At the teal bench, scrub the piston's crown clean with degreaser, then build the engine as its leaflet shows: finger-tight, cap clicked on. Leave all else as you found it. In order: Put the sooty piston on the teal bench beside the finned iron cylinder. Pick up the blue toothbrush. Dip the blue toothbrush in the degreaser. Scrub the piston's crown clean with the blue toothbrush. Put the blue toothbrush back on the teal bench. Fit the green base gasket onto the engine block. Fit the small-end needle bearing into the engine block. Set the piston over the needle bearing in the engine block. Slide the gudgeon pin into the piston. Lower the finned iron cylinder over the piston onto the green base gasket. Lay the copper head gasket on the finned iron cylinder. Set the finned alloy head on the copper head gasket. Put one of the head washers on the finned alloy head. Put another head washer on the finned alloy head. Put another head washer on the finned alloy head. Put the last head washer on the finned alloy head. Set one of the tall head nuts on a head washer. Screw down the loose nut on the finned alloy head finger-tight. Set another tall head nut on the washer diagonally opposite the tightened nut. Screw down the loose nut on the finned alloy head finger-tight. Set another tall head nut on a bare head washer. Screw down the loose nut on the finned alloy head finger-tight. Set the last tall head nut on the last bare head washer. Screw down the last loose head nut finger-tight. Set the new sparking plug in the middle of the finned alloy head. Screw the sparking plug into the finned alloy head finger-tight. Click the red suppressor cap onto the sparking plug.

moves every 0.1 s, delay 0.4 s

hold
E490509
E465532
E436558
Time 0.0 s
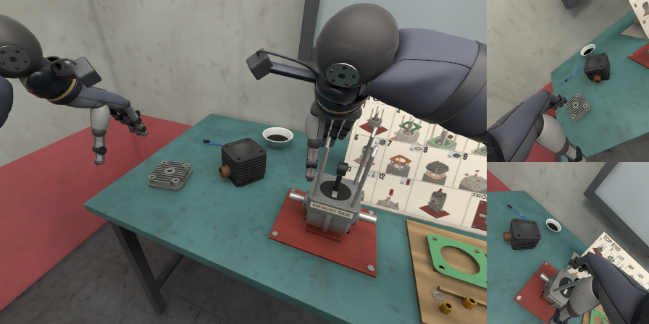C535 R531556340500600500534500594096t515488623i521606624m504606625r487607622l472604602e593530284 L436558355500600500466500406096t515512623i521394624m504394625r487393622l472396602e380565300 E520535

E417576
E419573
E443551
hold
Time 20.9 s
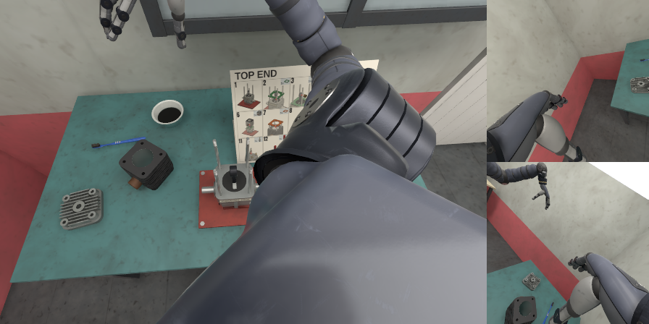C561 R457561350461590482419457460096t515488623i521606624m504606625r487607622l472604602e544584359 L362550208500600500583500444096t515512623i521394624m504394625r487393622l472396602e398557141 E444561

B498500494
B501500483
B501500470
R503499500 B500500457
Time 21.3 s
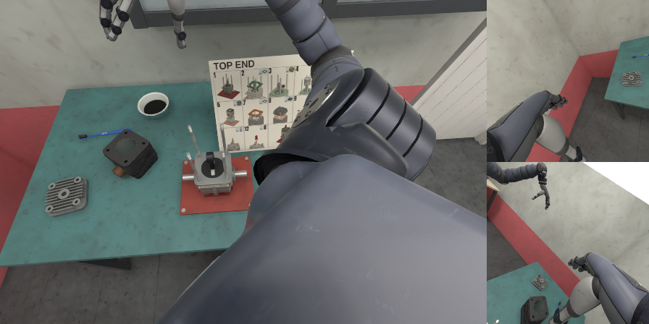C561 R457560350461590482419457460096t515488623i521606624m504606625r487607622l472604602e545584358 L362550208500600500583501444096t515512623i521394624m504394625r487393622l472396602e400557140 E444561

L503498500 B500500447
R502500501 L501499502 B500500438
R500501501 B500500431
B500500426
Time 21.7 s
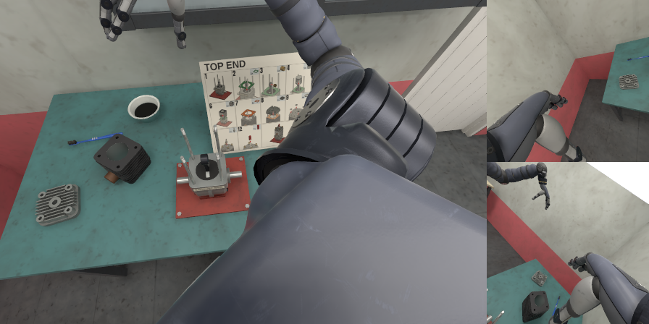C561 R457561350462591481419458461096t515488623i521606624m504606625r487607622l472604602e546584357 L362551208500600500583500444096t515512623i521394624m504394625r487393622l472396602e404557137 E444561

B500500423
R502499500 B500500422
B500500423
B500500427
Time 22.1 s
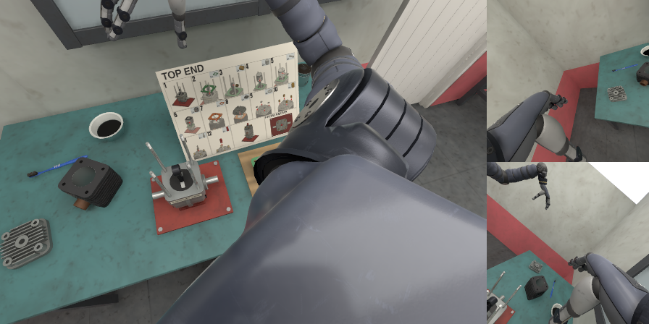C561 R458561350462590481419457461096t515488623i521606624m504606625r487607622l472604602e544584358 L362551208500600500583500444096t515512623i521394624m504394625r487393622l472396602e404557136 E444561

B500500433
B500500440
B500500450
R500500499 L500500499 B500500461
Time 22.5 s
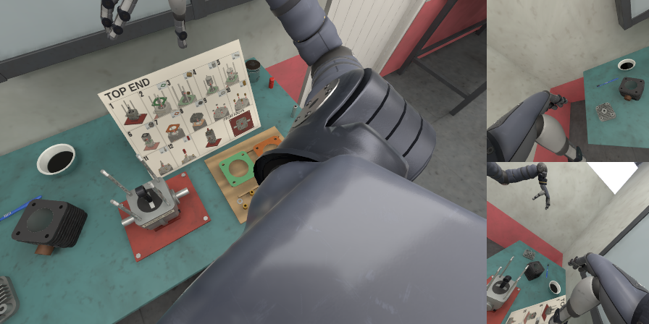C561 R458561350462590481419457461096t515488623i521606624m504606625r487607622l472604602e544584358 L362550208500600500583500444096t515512623i521394624m504394625r487393622l472396602e403557136 E444561

R499500499 B500500473
B500500485
R498499499 L500500497 B504500495
B517500500
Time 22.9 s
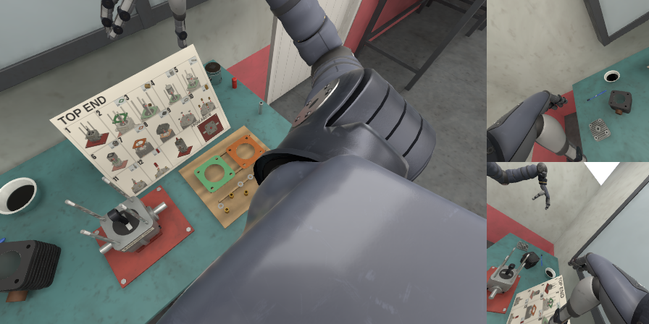C561 R458561350461590481419457461096t515488623i521606624m504606625r487607622l472604602e546584357 L362550208500600500583500444096t515512623i521394624m504394625r487393622l472396602e402557138 E444561

B532500501
B544500501
B547500501
B543500501
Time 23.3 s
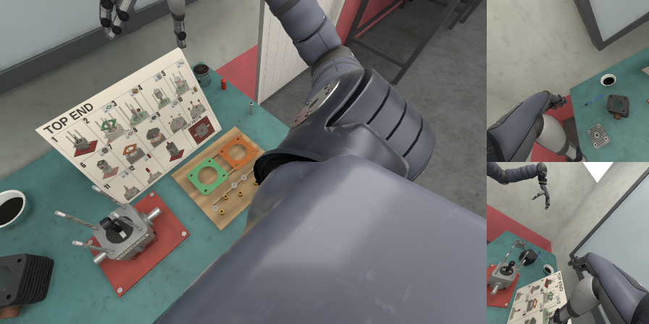C561 R457561350461590481419457460096t515488623i521606624m504606625r487607622l472604602e547584357 L362550208500600500583500444096t515512623i521394624m504394625r487393622l472396602e401557139 E444561

B530500501
B514500500
hold
R505498497
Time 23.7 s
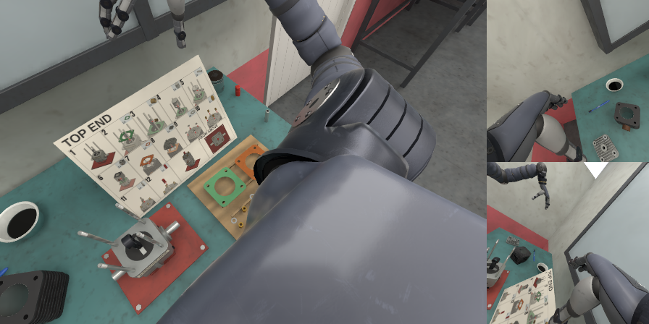C561 R457561350462591481418458461096t515488623i521606624m504606625r487607622l472604602e550584355 L363551207500600500583500444096t515512623i521394624m504394625r487393622l472396602e405557137 E444561

hold
hold
hold
L500500500
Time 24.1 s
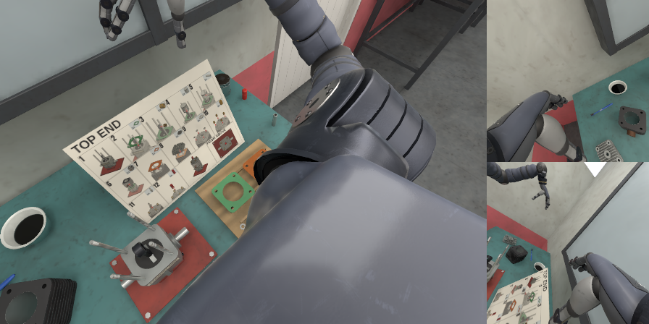C561 R457561350462590481419457460096t515488623i521606624m504606625r487607622l472604602e547584357 L362550207500600500583500444096t515512623i521394624m504394625r487393622l472396602e401557139 E444561

hold
hold
hold
hold
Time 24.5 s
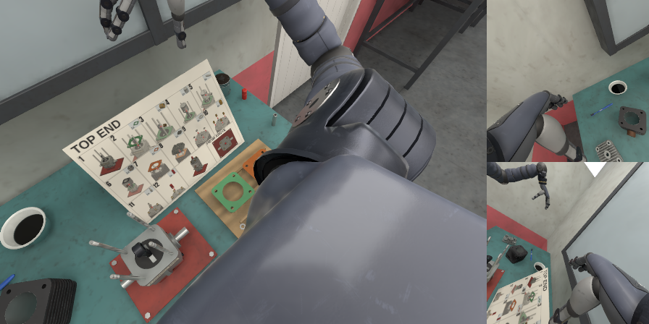C561 R457561350462590481419457461096t515488623i521606624m504606625r487607622l472604602e548584357 L362551207500600500583500444096t515512623i521394624m504394625r487393622l472396602e402557138 E444561

Rr500499500
Ri501500500m501500500r500480501l501492504
Ri502500500r501448487l503463506
Ri502500500m502500500r502438457l507439486
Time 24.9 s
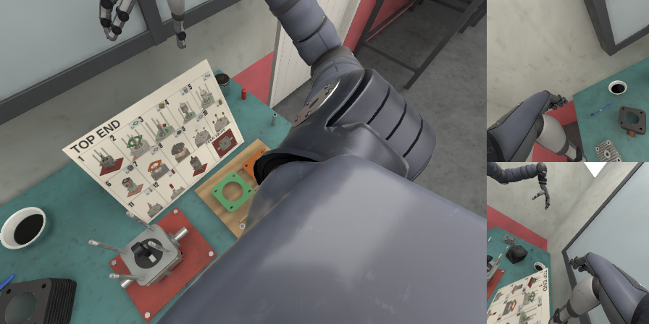C561 R457561350462590481419457461096t515488623i521606624m504606625r487607622l472604602e547584357 L362550208500600500583500444096t515512623i521394624m504394625r487393622l472396602e402557139 E444561

Rr502460448l506448460
Rr502488462l504475456
Rr501499488l500497475
Rr500500498l500500492
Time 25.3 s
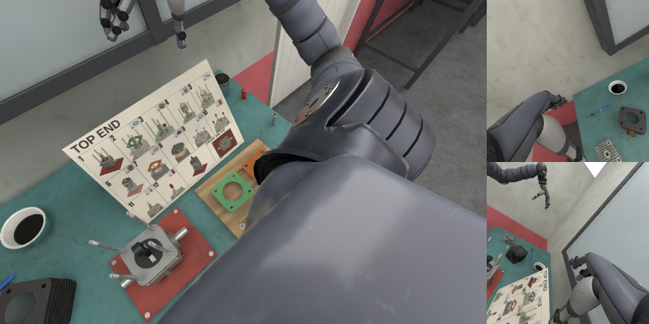C561 R457561350462590481419457461096t515488623i523605624m505606625r488566615l474578609e547584357 L362550208500600500583500444096t515512623i521394624m504394625r487393622l472396602e401557139 E444561

R501500501t500504501i500493501m500496500r500500497l500501495
R506503504499503500500t500512501i500492501m500488500
R513507509498507499500t500508501i501493501
R524512516497512499500t500506500i501495500m500495500
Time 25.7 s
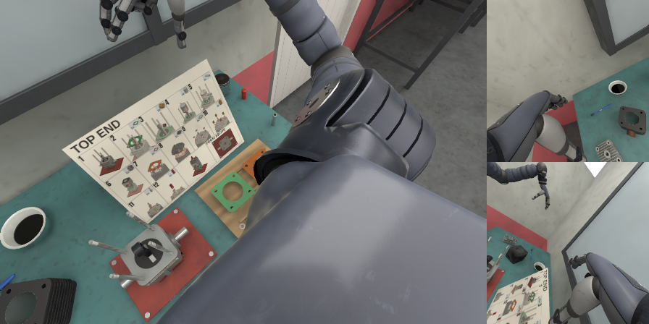C561 R457561350462590481419457461096t515488623i523606624m506606625r490540569l478539564e547584357 L362550208500600500583500444096t515512623i521394624m504394625r487393622l472396602e402557139 E444561

R534517523496517499500t500504500i500497500m500499500
R540522527496520498500t500513501i499493501m500494500r500500498l501500498
R541524530496522498500t499500500i500499500m500499500r499500500l501500500
R535527532496522497500t500497500i500501500r500500501
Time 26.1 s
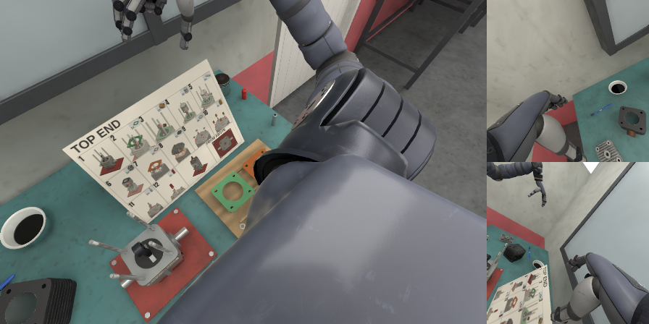C561 R461563353461590482416457467084t515497624i524597626m506595625r490540566l478539560e550585355 L362551208500600500583500444096t515512623i521394624m504394625r487393622l472396602e402557139 E444561

R528530534496521496500r500500501
R521534537496520495500
R515538539496520494500
R511540539496520494500
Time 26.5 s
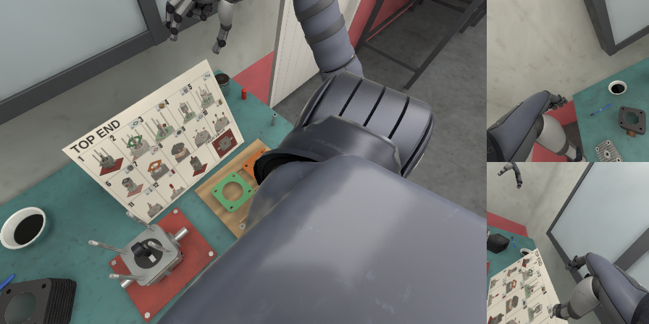C561 R477572365458590489410457497074t515503625i523592626m506593625r490540565l479539559e560597343 L362550208500600500583500444096t515512623i521394624m504394625r487393622l472396602e401557139 E444561

R509540539496520494500
R508540539497520494500
R507540539497520494500
R504541539497520493500
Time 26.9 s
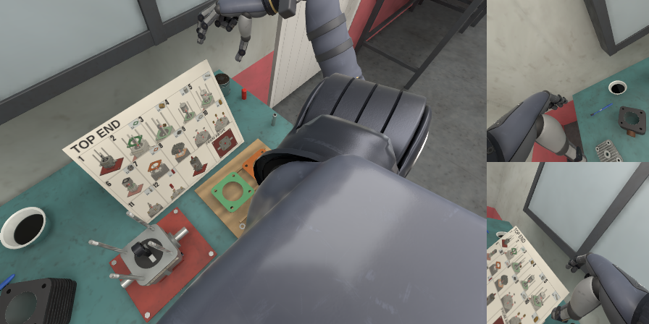C561 R486587381462592495410464526079t515500625i523594626m506594625r490540566l479539560e564603334 L362550208500600500583500444096t515512623i521394624m504394625r487393622l472396602e402557139 E444561

R498541539497519492500
R491541538498517491500
R485541536499516491500e477501514
R482541535499515490500e471502516
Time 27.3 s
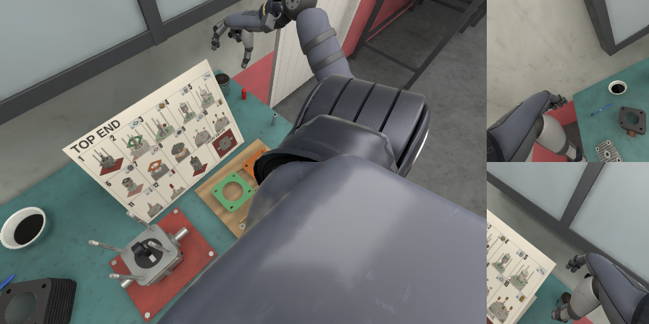C561 R490605398469595499419475554079t515500625i523594626m506594625r490540566l479539560e564605331 L362550208500600500583500444096t515512623i521394624m504394625r487393622l472396602e402557139 E444561

R480541535499515490500
R479541536499515489500
R480541535499514490500
R484535527500511492500
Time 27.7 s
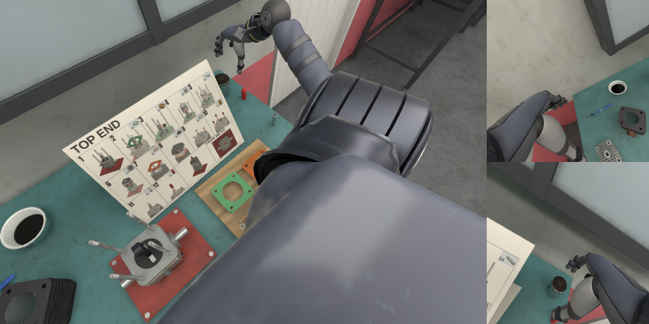C561 R486623413482598501433487573079t515500625i523594626m506594625r490540566l479539560e558605335 L362551207500600500583500444096t515512623i521394624m504394625r487393622l472396602e402557139 E444561

R489527516500507495500
R494514507
hold
hold
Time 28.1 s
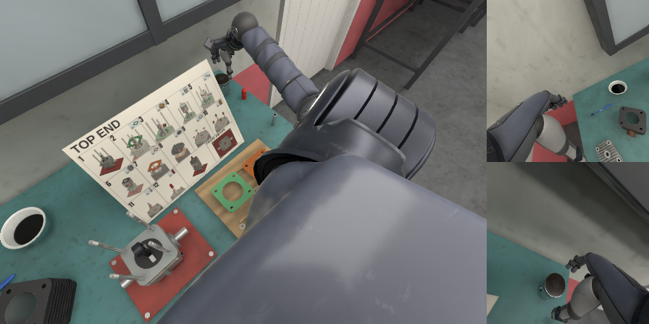C561 R479641428497600500448499585079t515500625i523594626m506594625r490540566l479539560e542605343 L362550207500600500583500444096t515512623i521394624m504394625r487393622l472396602e402557139 E444561

hold
hold
R499504500
R498509500
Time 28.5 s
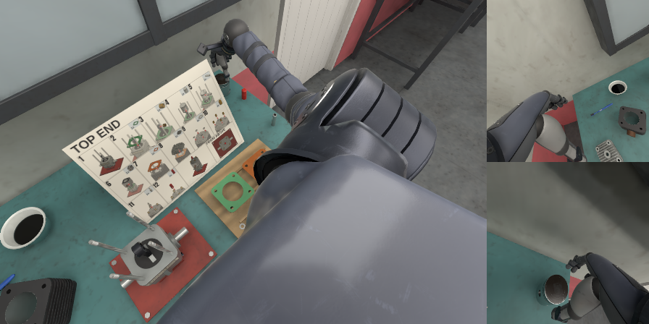C561 R478646431500600500451500587079t515500625i523594626m506594625r490540566l479539560e535604345 L362550208500600500583500444096t515512623i521394624m504394625r487393622l472396602e402557139 E444561

R498514500
R499517500
R500517500
R500514500
R500509500
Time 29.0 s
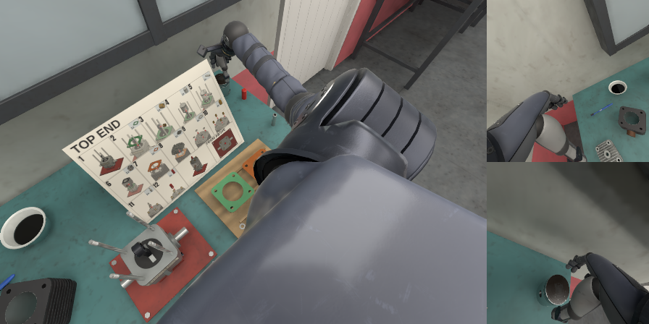C561 R477648431500600500451500587079t515500625i523594626m506594625r490540566l479539560e535605344 L362550208500600500583500444096t515512623i521394624m504394625r487393622l472396602e402557139 E444561

R500505500
R500502500
hold
hold
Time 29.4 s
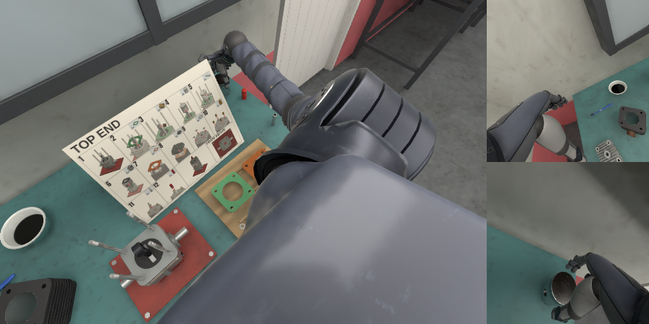C561 R477655431500600500451500587079t515500625i523594626m506594625r490540566l479539560e533606343 L362550208500600500583500444096t515512623i521394624m504394625r487393622l472396602e402557139 E444561

Rt500504500i500497500m500495500
hold
Ri500497500m500495500
Rt500503500i500497500m500495500
Rt500503500i500497500m500495500
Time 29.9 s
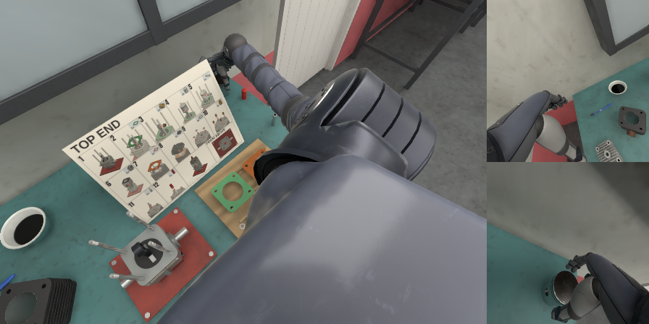C561 R477656431500600500451500587079t515500625i523594626m506594625r490540566l479539560e533606343 L362550208500600500583500444096t515512623i521394624m504394625r487393622l472396602e402557139 E444561

Rt500503500i500497500m500495500
Rt500503500i500497500m500495500
Rt500503500i500497500m500495500
Rt500503500i500497500m500499500
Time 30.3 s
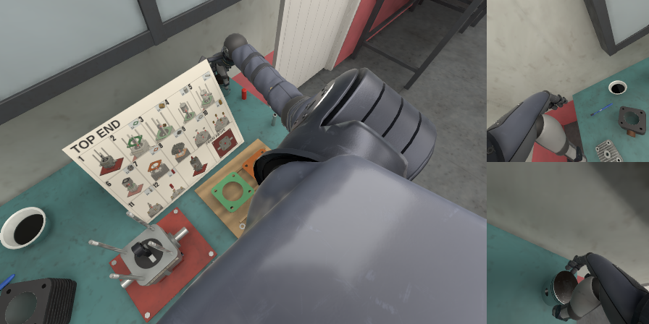C561 R477656431500600500451500587070t515504625i523590626m506588625r490540566l479539560e533606343 L362550208500600500583500444096t515512623i521394624m504394625r487393622l472396602e402557139 E444561

Rt500504500i500496500m500501500
Rt500499500
Ri500496500
Ri500496500
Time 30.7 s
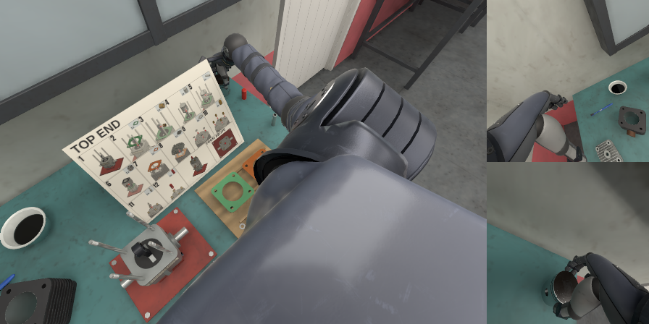C561 R477656431500600500451500587061t515507625i523586626m506582625r490540566l479539560e533606343 L362550208500600500583500444096t515512623i521394624m504394625r487393622l472396602e402557139 E444561

Ri500501500
Rt500511499i500496499m500494499r500500499l500500499
Rt501523498i499491499m500489498r500500497l500500497
Rt502530495i499486498m500486497
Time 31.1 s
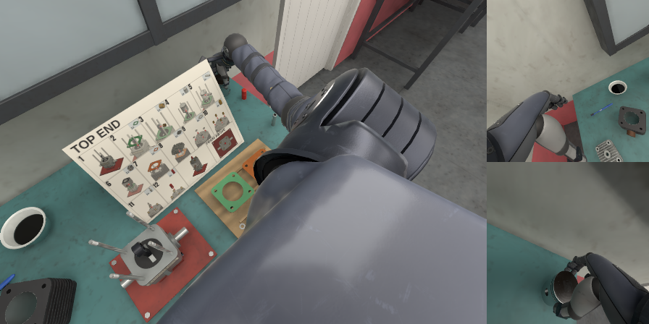C561 R477656431500600500451500587061t515507625i523582626m506583625r490540566l479539560e533606343 L362550208500600500583500444096t515512623i521394624m504394625r487393622l472396602e402557139 E444561

R500498501r500500497l501500497 L501502499501502501500e508498490
R500495502t502530495i499484498m500484497r500500497 L503504500504506503500e518494480
R500492503t501529495r500500497l501501498 L505505501506509505500e518503483
R500486506r500500497l500500498 L507507502508512507500e507536502
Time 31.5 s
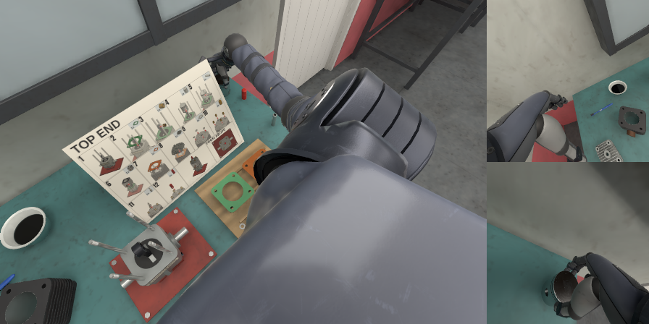C561 R477656431500600500451500587056t515510624i523581625m506582625r490540564l479539558e533606343 L362550208500600500583500444096t515512623i521394624m504394625r487393622l472396602e402557139 E444561

R500481509t501530494r500500497l500500498 L508511501510515509500
R499478511 L508515500511518510500
R498474513m500484496r500501498l500501498 L509516500513520511500
R501472511 L510515499513520511500
